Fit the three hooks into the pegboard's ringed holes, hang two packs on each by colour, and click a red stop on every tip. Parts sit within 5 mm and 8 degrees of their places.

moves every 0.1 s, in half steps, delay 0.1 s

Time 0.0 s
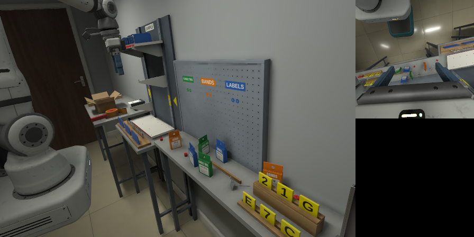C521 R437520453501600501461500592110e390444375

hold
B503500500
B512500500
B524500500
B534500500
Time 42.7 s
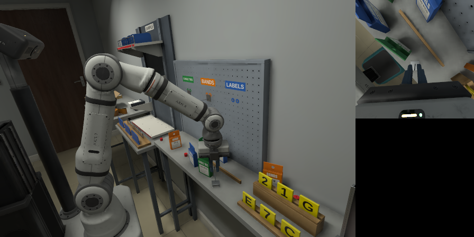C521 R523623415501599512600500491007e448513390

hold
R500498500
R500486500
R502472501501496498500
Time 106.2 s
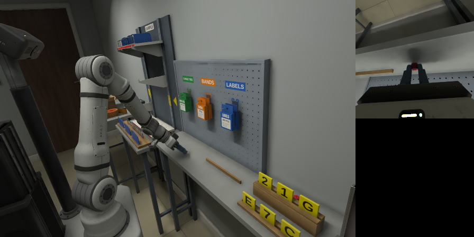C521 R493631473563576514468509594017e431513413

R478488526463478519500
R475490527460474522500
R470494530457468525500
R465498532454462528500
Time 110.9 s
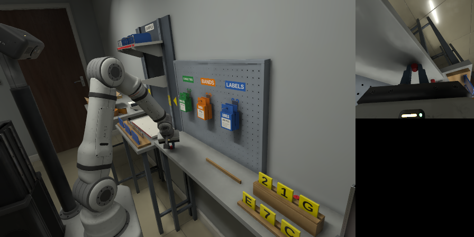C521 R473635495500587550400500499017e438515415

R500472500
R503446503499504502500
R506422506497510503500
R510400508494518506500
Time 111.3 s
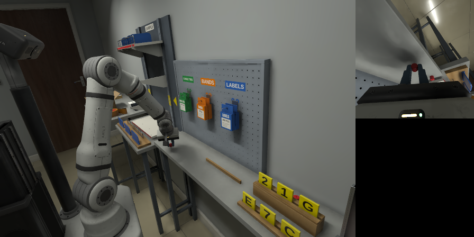C521 R473627496500587549400499501017e434512409

R515390512493528508500
R522384516490538509500
R525382520488546509500
R529384521489554507500
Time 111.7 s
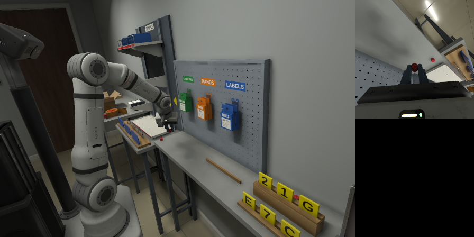C521 R477604498505590543403494523017e428510402

R528386523490562503500
R530388528492568497500
R530394530496570492500
R530412530500564489500
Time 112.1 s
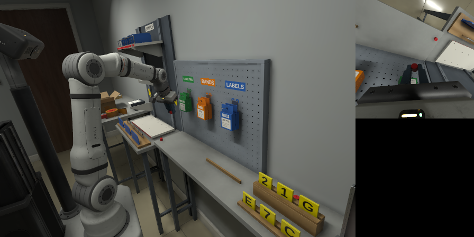C521 R482582503519592533419496559017e427510403

R530430528502554488500
R529458525503536491500
R525480520502518494500
R516494510
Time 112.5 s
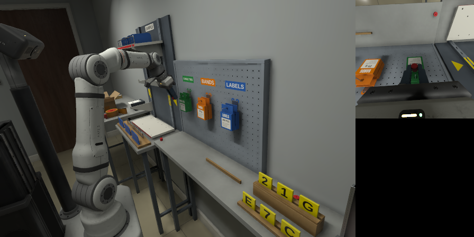C521 R488567508537590523447500585017e428512410

hold
hold
hold
R503502503
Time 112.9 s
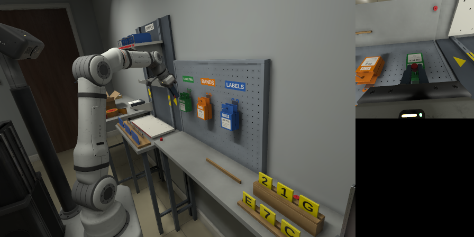C521 R490566510538590523449500586017e429512412

R507500505
R509500505
R507500505
R507500505
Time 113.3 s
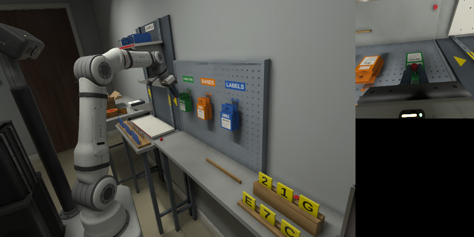C521 R491566511538590523449500586017e430513413

R508500503
R509500503
R509500505
R509502505
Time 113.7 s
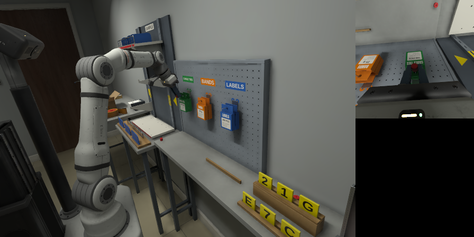C521 R492566511538590523449500586017e431513414

R507502505
R507500505
R509500505
R512500507
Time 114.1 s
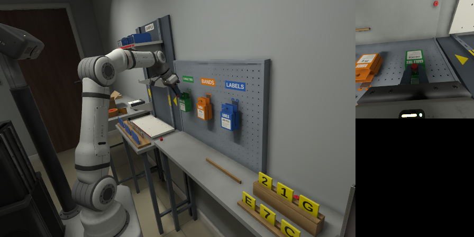C521 R493566512538590522449500586017e432514415

R514502509503500499500
R502502501500500500500
R502502501501500498500
hold
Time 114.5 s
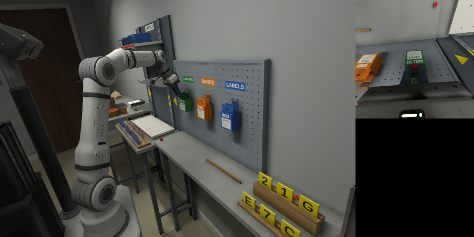C521 R493566512536591522449500586017e432514416

hold
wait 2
R502500501503500497500
R498500499
hold
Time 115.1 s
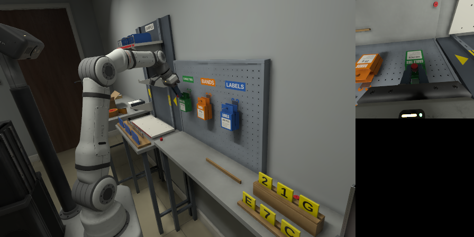C521 R493566512537590522449500586017e432514415

hold
R498500499500500500512
hold
hold
hold
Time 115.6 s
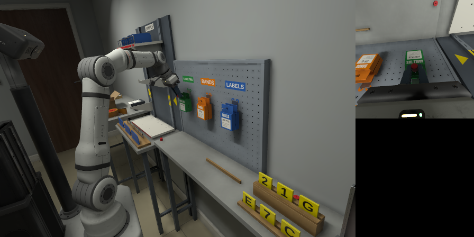C521 R493567512537590523449499586020e431514415

R498496499
R491488495
R484480490500498500514
R478476485500496500500
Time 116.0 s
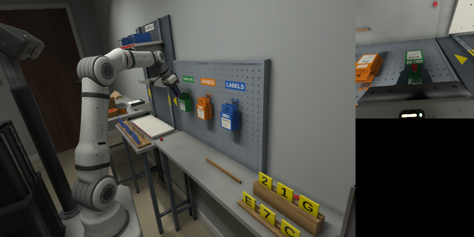C521 R493566512538590523449499586029e431513414

R472480483499490502500
R462502482498470506500
R452526480497446508500
R448552485497428508500
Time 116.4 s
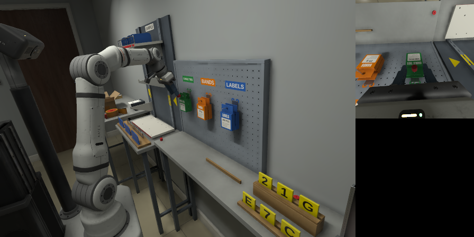C521 R486563508534591526440499580043e428511409

R445570493501420509500
R449582505506420506500
R453586513511424504500
R456588520515428501500
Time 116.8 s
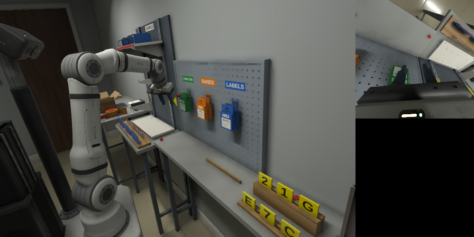C521 R475577507511591539407495537043e426510403

R460592524519434500500
R462592529521440501500
R466590530523446500500
R467592533525450501500
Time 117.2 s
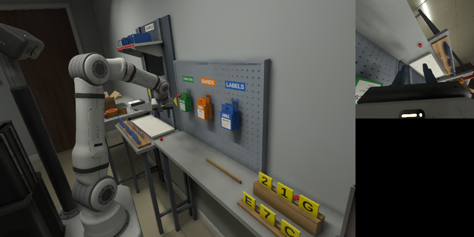C521 R466596512488586550401493489043e430511408

R469592531525454501500
R472584530523462500500
R476572525521472501500
R483550517515482501500
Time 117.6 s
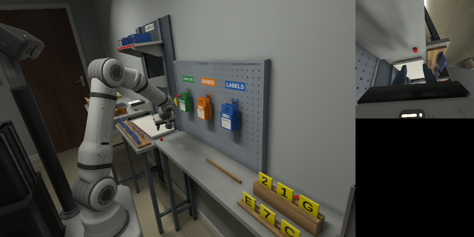C521 R459617519469575558411498455043e440519422

R490532509508490501500
R496514505504496499500
hold
R500500500
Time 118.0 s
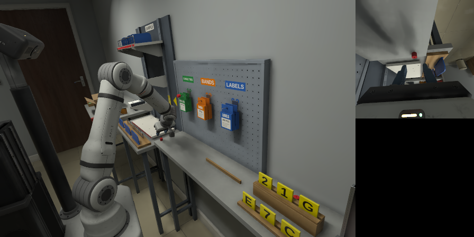C521 R458623521464572560414500449043e442521426

hold
R500502500500500500486
R497512503
R494524506
R492534510
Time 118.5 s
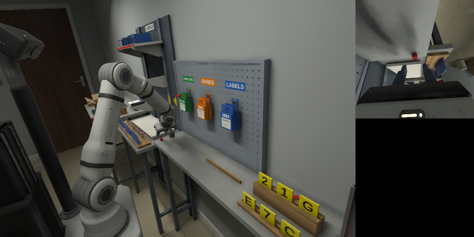C521 R457625522465572560414500449034e443522427

R491538512
R494534511
R495524507
R497514503
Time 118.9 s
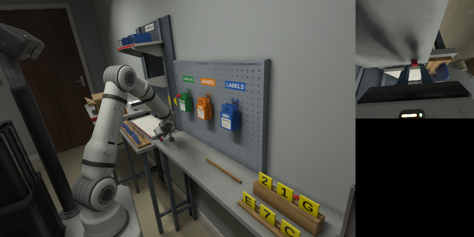C521 R456632524465572560414500449029e444525432

R497508503500500500471
R499504502
hold
hold
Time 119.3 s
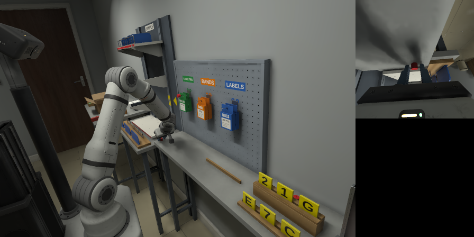C521 R455634524464572560414500449018e445525433

hold
hold
hold
R499490497498500499500
R500482494494500500500
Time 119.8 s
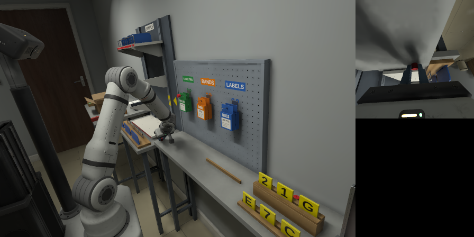C521 R455634524465572560414500449017e445525433

R502476482481500500500
R508476467469502497500
R511480453457508495500
R513486445448512492500
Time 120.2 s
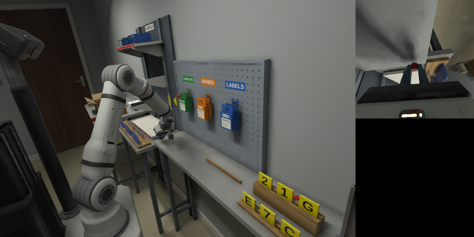C521 R456629519466581548413493451017e441522428

R520494439436516488500
R526500433430522481500
R533506433428526476500
R538510437429528474500
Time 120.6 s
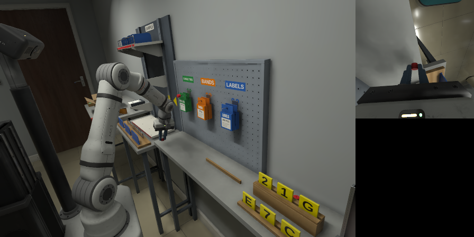C521 R460628508478596516407484466017e439521429

R541514445431526473500
R539516452437524475500
R531514467448518479500
R523514478463512484500
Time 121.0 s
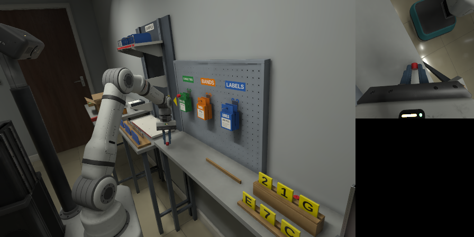C521 R470631495497594467400494493017e441530442

R515514488477508492500
R509512493487504495500
R505512498494502498500
R500510500498500499510
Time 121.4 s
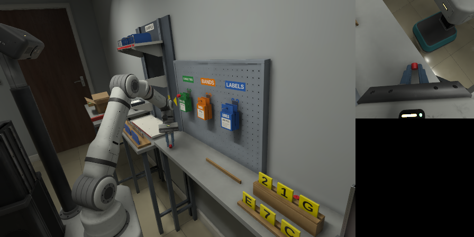C521 R473633493500589453400500498017e442534446

R498506499
hold
hold
hold
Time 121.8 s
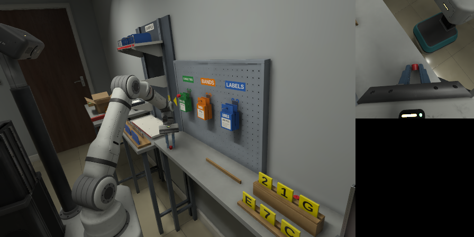C521 R473635493501588453400500498027e443535447

hold
R500500500502500501500
R500498500508500501500
R500496500519500500500
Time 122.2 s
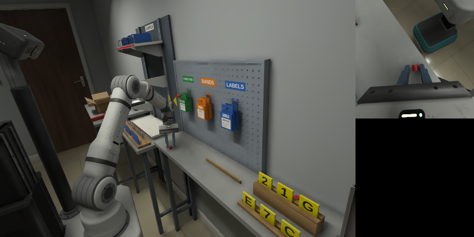C521 R473635493501588453400500498027e443535447

R500492500539500499500
R501492503558502500500
R499492504570502500500
R498496506576500502500
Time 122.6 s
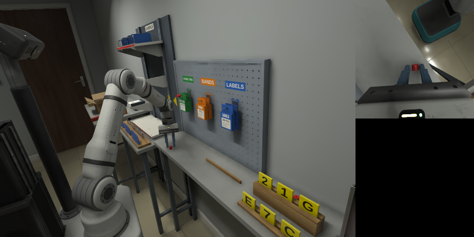C521 R473634494500597477400500498027e441526436

R498498506572500501500
R501498504566500500500
R502502505551500499500
R504502501539502499500
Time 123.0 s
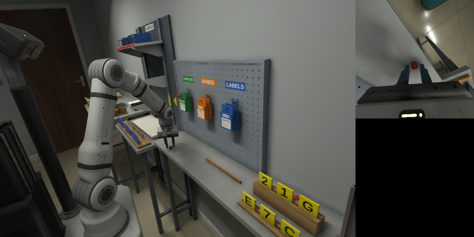C521 R472633495498594533400499498027e437515416

R502502501526502499500
R502502501517500500500
R501504503509500499500
R499506502504500499500
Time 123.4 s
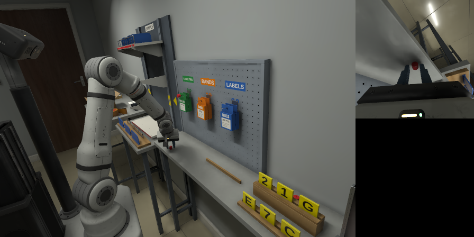C521 R473634495499588548400500499027e438515414

R497506501
R500508500
R500506500
hold
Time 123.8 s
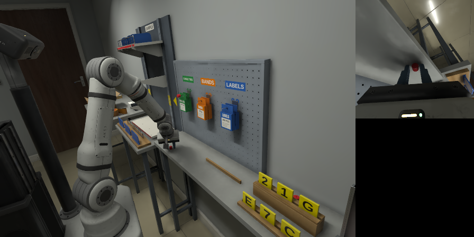C521 R473635495499587550400500499027e438515415

hold
R500502500500500500473
hold
R499500502
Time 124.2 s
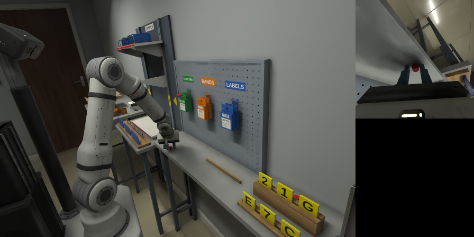C521 R473635495500587550400500499027e438515415

hold
hold
hold
R500494500
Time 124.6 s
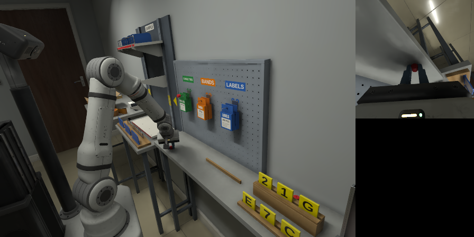C521 R473635495500587550400500499017e438515415

R500480500
R506458494500504500500
R521430484497512501500
R537406475495524502500
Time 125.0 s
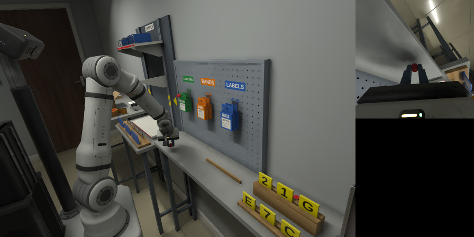C521 R474629494500587550400500501017e436514412

R548394466495536502500
R557390461494546504500
R561390456492554504500
R564392453492558504500
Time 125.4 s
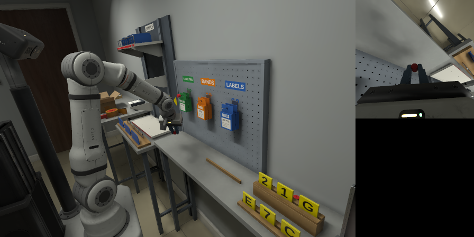C521 R486604485513589543406498533017e426509396

R564394453495560502500
R566394454495560502500
R567394456498560499500
R567400463499556497500
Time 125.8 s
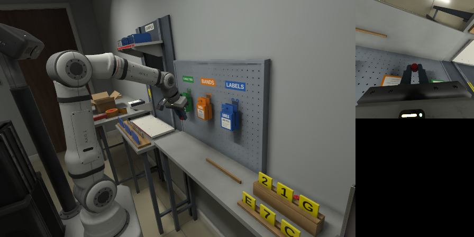C521 R498584477526591533425498566017e423508391

R561412471499546496500
R552436485499532497500
R539462497499518497500
R525484503501508498500
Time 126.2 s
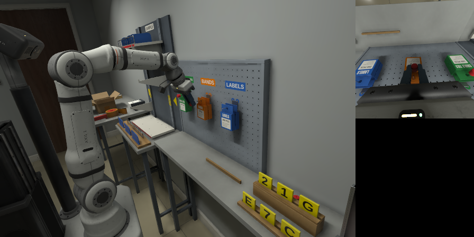C521 R511567472537590523448500585017e424508392

R511496504
hold
hold
hold
R500500500
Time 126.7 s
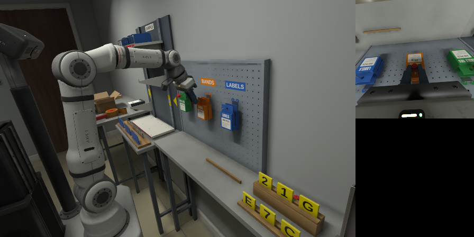C521 R512566472538590523449499586017e425508392

R504498501498500499500
R507498505
R509500505
R509500505
R508500503
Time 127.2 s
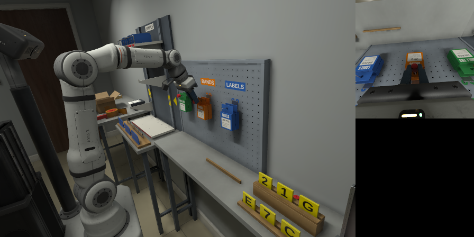C521 R513566473538590522449500586017e426508393

R507500505
R509500505
R509500505
R509502503
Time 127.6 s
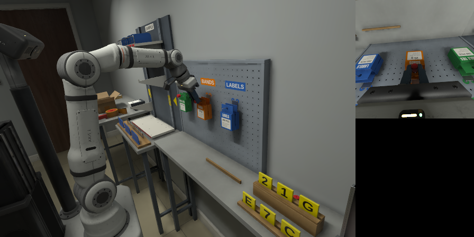C521 R515566474538590522449500586017e428509395

R507500505
R509500505
R511500506
R512502507
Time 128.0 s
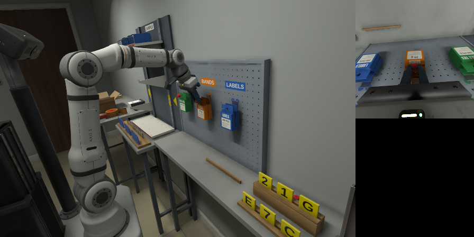C521 R516566474537590522449500586017e429509396

R502502501500500500500
R504502501501500498500
hold
hold
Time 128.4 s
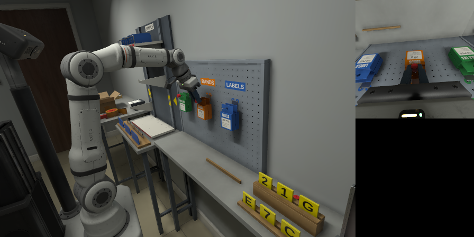C521 R516566474537590522449500586017e429509396

hold
hold
R502500501501500496500
R498500499
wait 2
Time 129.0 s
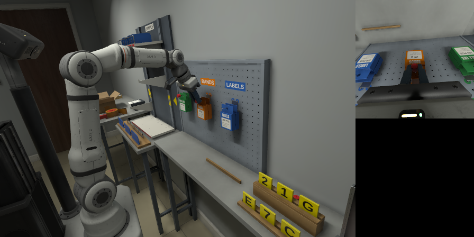C521 R516566474538590522449500586017e428509395

R498498499500500500511
hold
hold
R500500500
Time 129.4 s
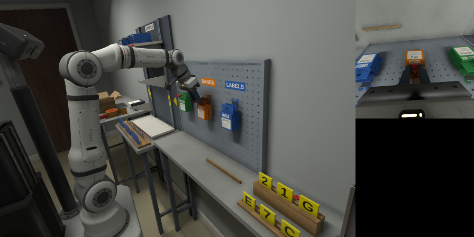C521 R516566474538590522449500586026e428509395

R497496497
R488486493
R482476485500500500514
R478472477
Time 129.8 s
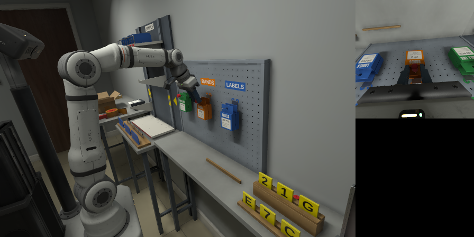C521 R515565473538590522449500586028e427508394

R488480457
R505496427503500499500
R525516403
R541530392500500500500
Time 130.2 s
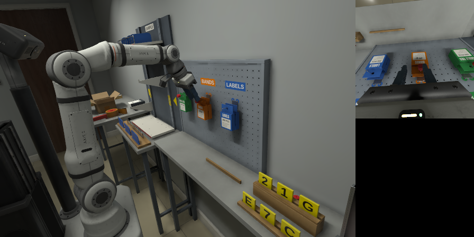C521 R513562461539589523449500586042e420507386

R554540392497500501500
R562546395497500503500
R565550398496500505500
R569556404496500505500
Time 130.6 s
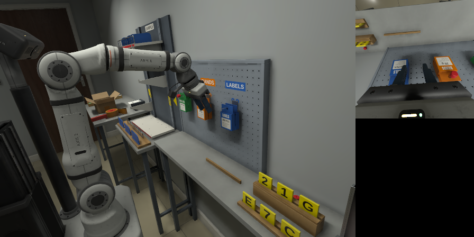C521 R523569442538590523449500586042e420507385

R574558408495502507500
R575560410495502507500
R578562413495500509500
R579564416494500511500
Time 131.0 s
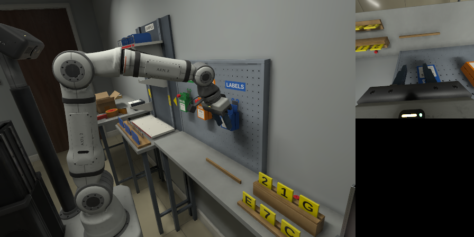C521 R539581422533592520449500586042e431508387

R580566420492500510500
R579568422492500510500
R579568422492500510500
R580570425491500512500
